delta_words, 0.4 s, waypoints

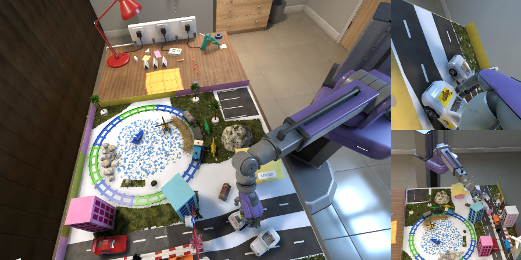R 135 771 153, -30 95 -13, 54 6 -84, 69, tips 15 5 122, 24 88 123, 6 90 123, -9 31 78, -18 32 70. Camera 804, -5 82 58, 100 6 0

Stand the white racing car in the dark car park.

R close 12t500504500i500493500m500491500r500500500l501500500
